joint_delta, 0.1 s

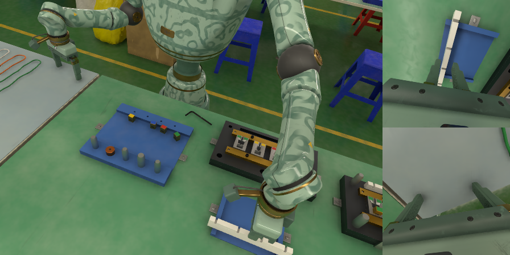R joints 6 -2 14 102 130 131 118, 359 -310 14, 0 0 -100, 0 -100 0, 110. L joints 46 43 -22 44 79 -103 -59, 484 552 84, -1 0 -100, -96 -28 1, 26. Torso joints 431. Base. Camera 794 529 644, -59 -35 -73, -60 80 11

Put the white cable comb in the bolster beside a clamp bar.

L506484492457476542465501 B500500500
